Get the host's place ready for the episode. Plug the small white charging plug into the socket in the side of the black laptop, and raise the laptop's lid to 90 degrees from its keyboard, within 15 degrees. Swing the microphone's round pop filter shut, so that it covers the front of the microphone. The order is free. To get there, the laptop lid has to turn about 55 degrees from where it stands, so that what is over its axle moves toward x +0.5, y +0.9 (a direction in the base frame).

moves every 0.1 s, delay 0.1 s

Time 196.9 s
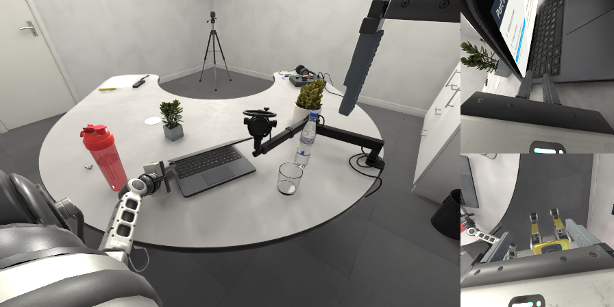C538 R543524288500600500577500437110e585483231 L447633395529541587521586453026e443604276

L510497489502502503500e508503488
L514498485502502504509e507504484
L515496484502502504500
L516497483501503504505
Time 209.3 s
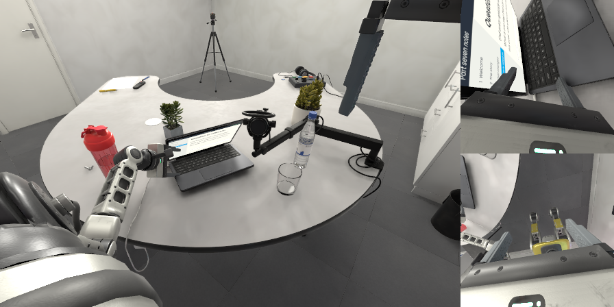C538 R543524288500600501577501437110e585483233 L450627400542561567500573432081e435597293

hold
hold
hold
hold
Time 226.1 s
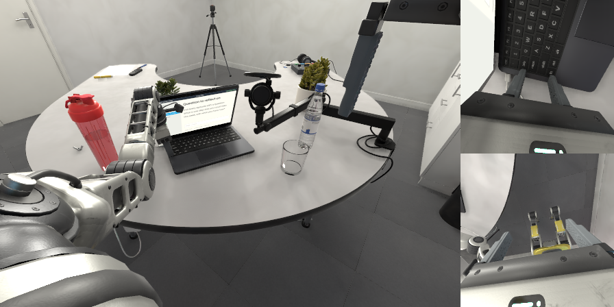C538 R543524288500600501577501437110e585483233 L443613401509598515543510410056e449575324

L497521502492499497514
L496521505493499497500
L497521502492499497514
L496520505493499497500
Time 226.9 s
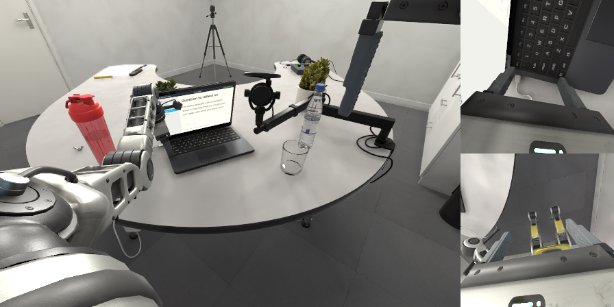C537 R543524288500600501577501437110e585483233 L441612406509598515543510410088e448570328

hold
hold
hold
L497519503497500499500
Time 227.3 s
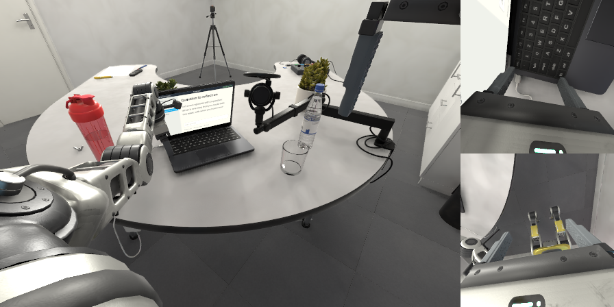C537 R543524288500600501577501437110e585483233 L441612406509599514543509410088e448569329

L498516502499500499500
L499511501500500500500
L500506500500500500488
L501503499499500499500
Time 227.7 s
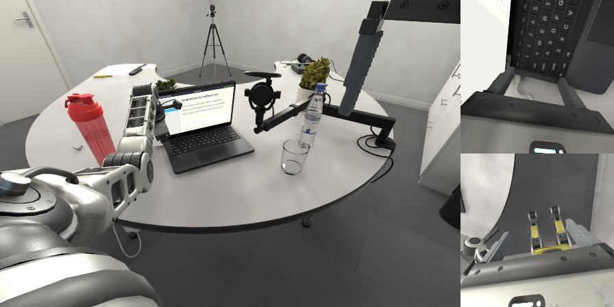C538 R543524288500600500577500437110e585483232 L442612404507598518543514411082e449574324

L501501497499500499475
L503500494
L504498492
L503499494
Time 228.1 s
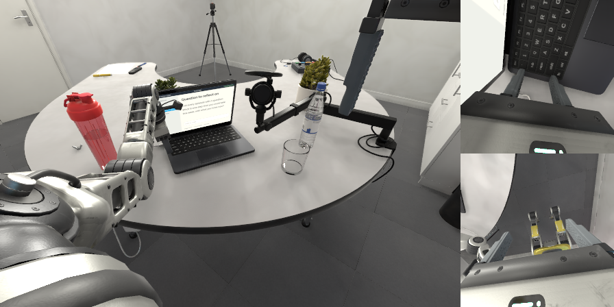C538 R543524288500600500577500437110e585483231 L443612402508598518543514411050e449576322

hold
hold
hold
L500498499501498499500
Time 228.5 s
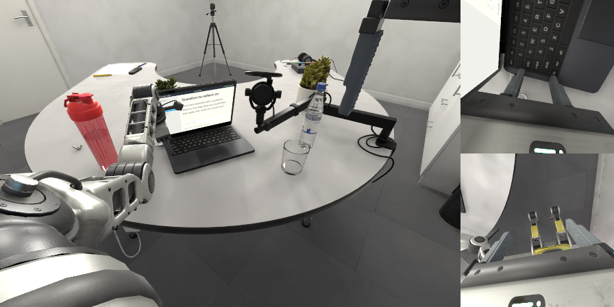C538 R543524288500600500577500437110e585483231 L443612401508598518543513410050e449576322

L501495498503497497496
L503490496505495494500
L505485495506493492493
L506480494507491491500
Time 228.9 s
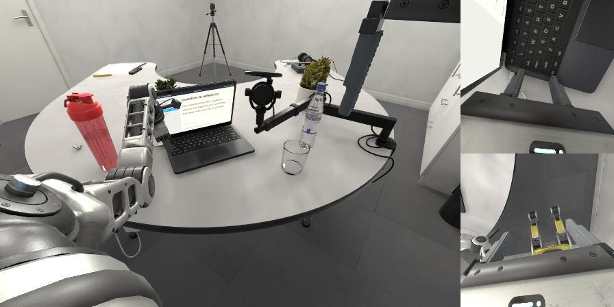C538 R543524288500600500577500437110e585483231 L444608400513596524549515414050e450580319

L505477493508490490500e511512491
L505476492509490489491
L505476493509489489493
L505476493509489489500
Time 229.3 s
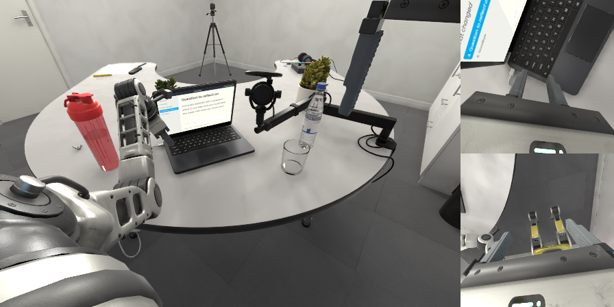C538 R543524288500600500577500437110e585483231 L446598397522589539563517425036e455585315

L505476493509490489496
L505475493509490489500
L506473492509489489496
L511470489510490489500
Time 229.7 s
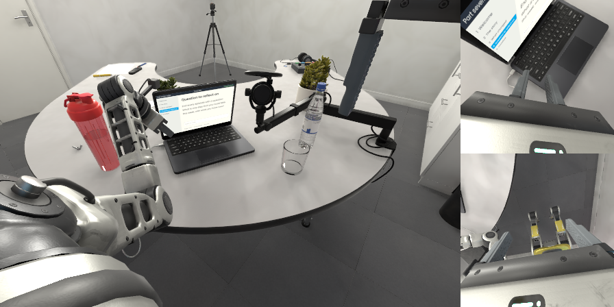C538 R543524288500600500577500437110e585483231 L449587394529579555577515438028e461588313

L517466487510491489495
L523463485509492490500e529499496
L528461483509494491496e531497497
L532461481508496493500e529496496
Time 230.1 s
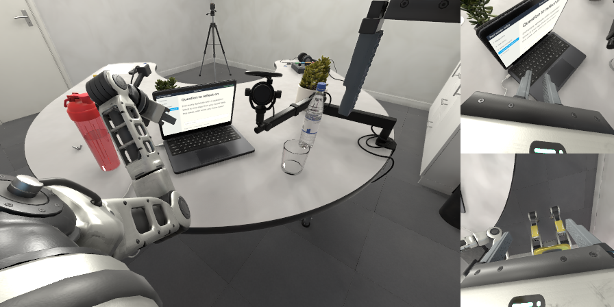C538 R543524288500600500577500437110e585483231 L458570386532563571587510452019e473588310

L533463481507496494495e526495496
L533463482507496494500e526493497
L532463482507497494495e525492497
L532462482507497494500e524491497
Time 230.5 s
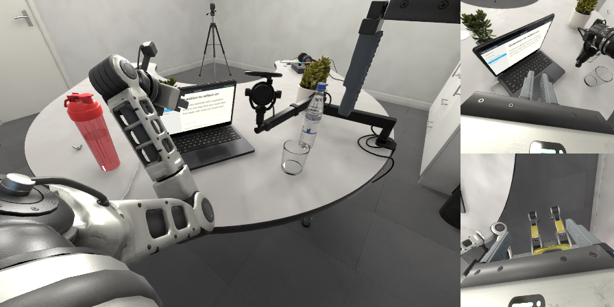C538 R543524288500600500577500437110e585483231 L472553378532552579591507459009e484585309

L532462481507497494500e524490497
L533463481508497494500
L533463482507496494491
L534464483506496494500
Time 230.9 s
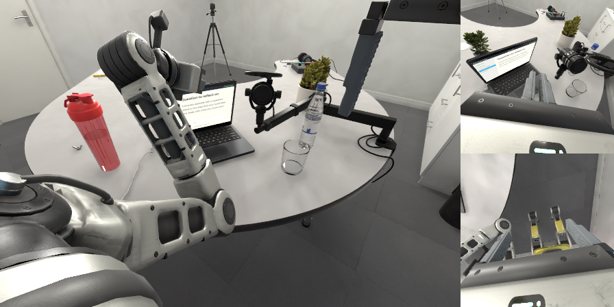C538 R543524288500600500577500437110e585483231 L487537370532540586593503464000e494581307

L536467484504497496500
L541475488499498498500
L545482493495499500500
L544490497492500502500
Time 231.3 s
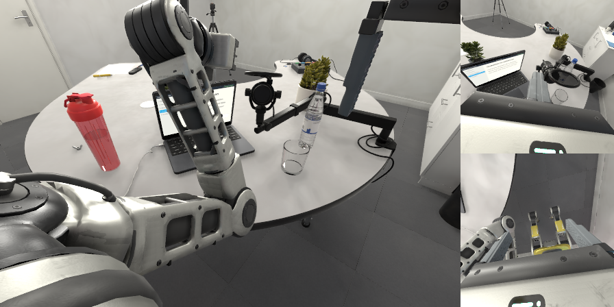C538 R543524288500600500577500437110e585483231 L502526365530538588595500468000e504574307

L538496499491500503500
L528499500492500503500
L517499500495501502500
L508499500
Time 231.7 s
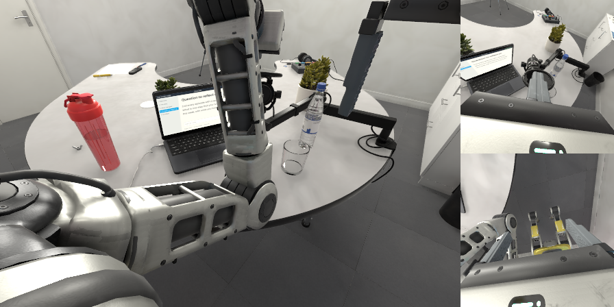C538 R543524288500600500577500437110e585483231 L517524365528550582595500468000e509567306

hold
hold
L500501500
hold
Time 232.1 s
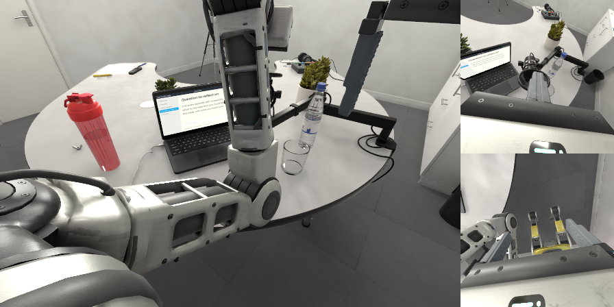C538 R543524288500600500577500437110e585483231 L517524365528550582595500468000e509567306

L500504498
L500508496
L500512495
L500513495
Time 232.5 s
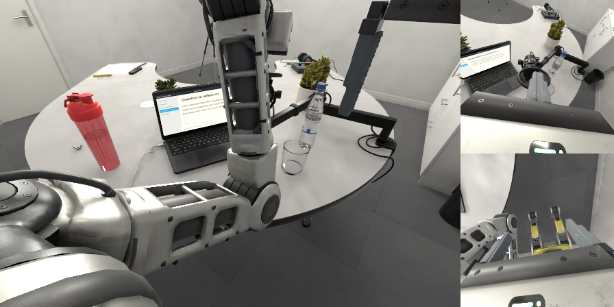C538 R543524288500600500577500437110e585483231 L517527363528550582595500468000e509570304

L500515495
L500516495501499500500
L500514496502500499500
L499510497
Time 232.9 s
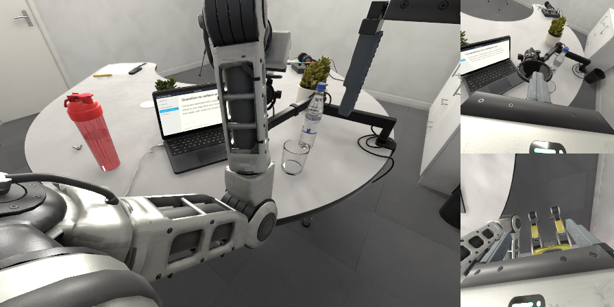C538 R543524288500600500577500437110e585483231 L517534361528548583595500468000e507577299

L499506498
hold
hold
hold
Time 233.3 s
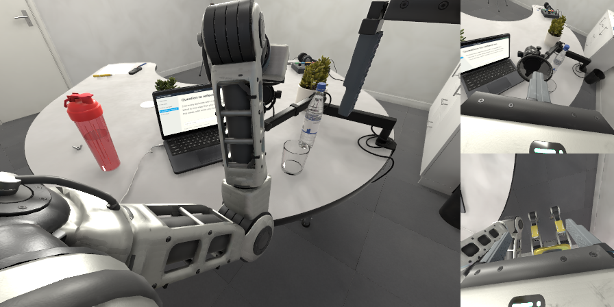C538 R543524288500600500577500437110e585483231 L517535361529548583595499468000e506579298

L500506501501499500500
L500513502502499500500
L501521503503500500500
L501527505503500499500
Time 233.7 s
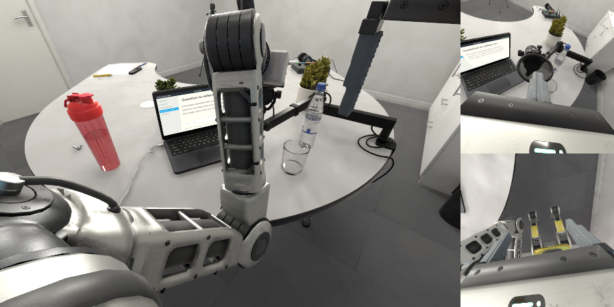C538 R543524288500600500577500437110e585483231 L517540362528546584595500468000e503584294

L501530509503500499500
L502529512504500499500e472525487
L503527514504500499500e470522492
L503525515503500499500
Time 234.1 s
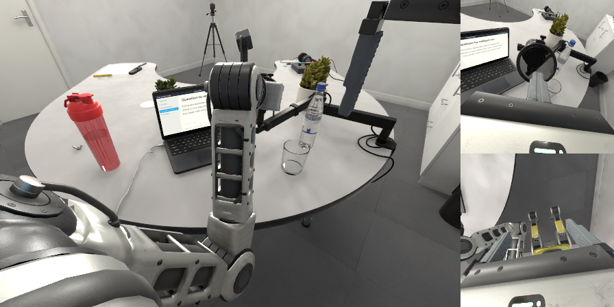C538 R543524288500600500577500437110e585483231 L518551366528541586595501469000e493594288

L502519514502500499500
L502513512502500499500
L502507509
L501505506
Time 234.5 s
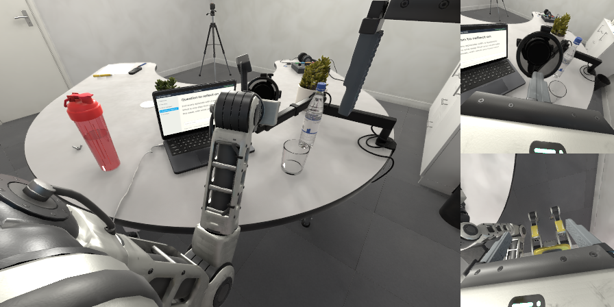C538 R543524288500600500577500437110e585483231 L519559371529538588595500469000e489597285

L500502503
L500501502
L501501502501500500500
L501501502
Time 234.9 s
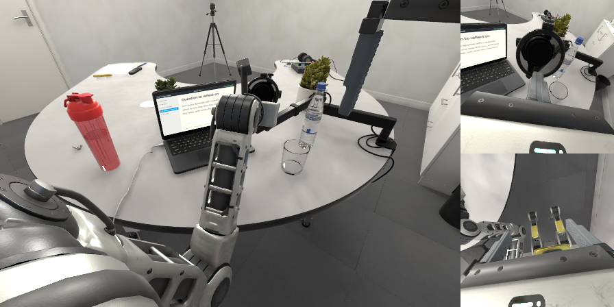C538 R543524288500600500577500437110e585483231 L519559373529537588595500469000e488598285

L500501502
hold
L501501502
L501501501
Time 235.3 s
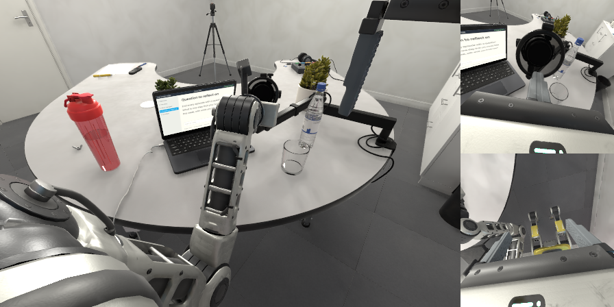C538 R543524288500600500577500437110e585483232 L519560373529537588595500469000e488598285

hold
hold
L501502494
L500502487499501500530
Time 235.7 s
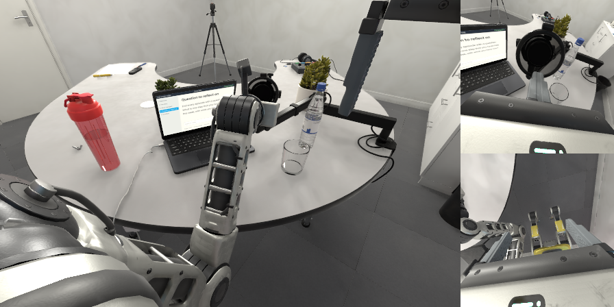C538 R543524288500600500577500437110e585483231 L519560372529537588595500469000e488598285

L496499476
L493497466499500500540
L493495463500500500537e489507488
L494495465500500500527e485507493
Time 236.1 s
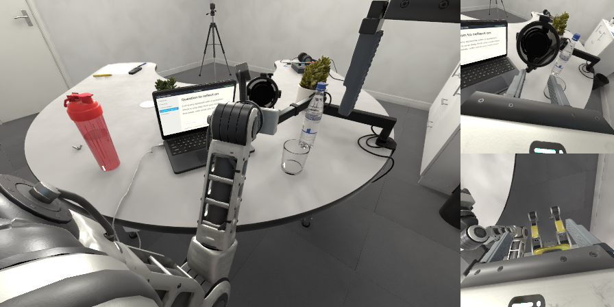C538 R543524288500600500577500437110e585483232 L517559360530538588595500468067e486600279

L494496474e488505496
L496497483e492503499
L499499492e495502501
hold
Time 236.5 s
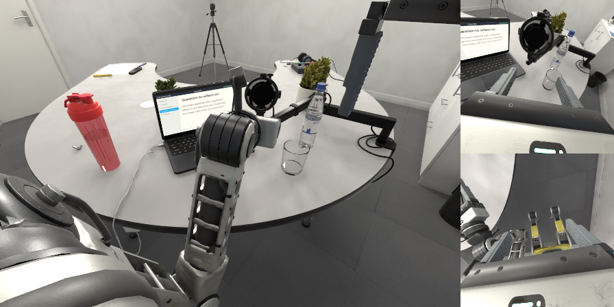C538 R543524288500600500577500437110e585483231 L516558351529538588595500468079e482602277

L500500500
hold
hold
hold
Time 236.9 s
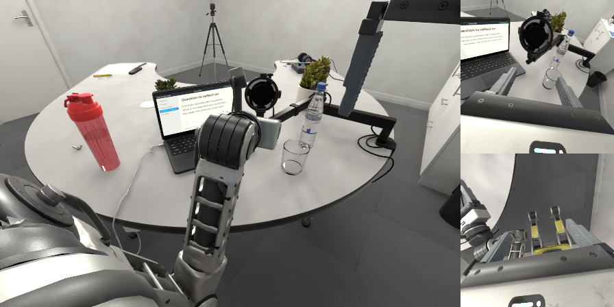C538 R543524288500600500577500437110e585483231 L516558351529538588595500468079e482602278

hold
hold
hold
hold
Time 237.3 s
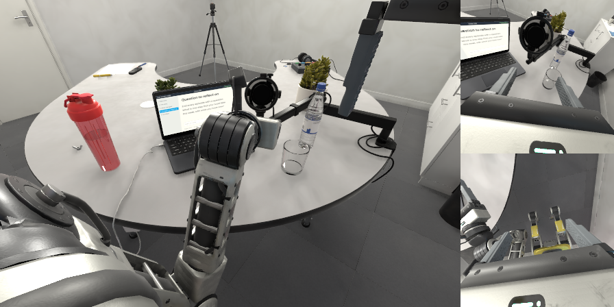C538 R543524288500600500577500437110e585483231 L516558351529538588595500468079e482602278

hold
hold
hold
hold
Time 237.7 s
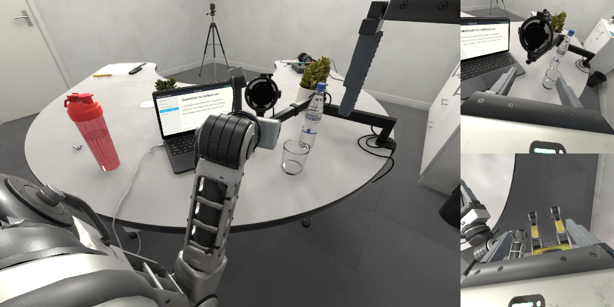C538 R543524288500600500577500437110e585483231 L516558351529538588595500468079e482602278

hold
hold
hold
hold
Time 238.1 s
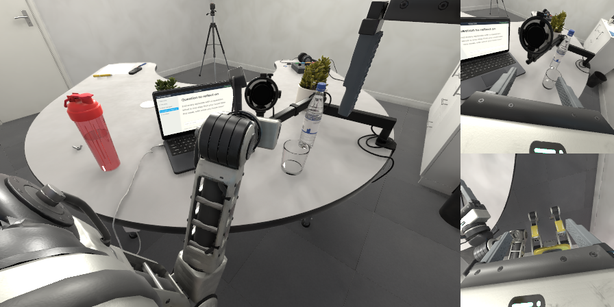C538 R543524288500600500577500437110e585483231 L516558351529538588595500468079e482602278

done
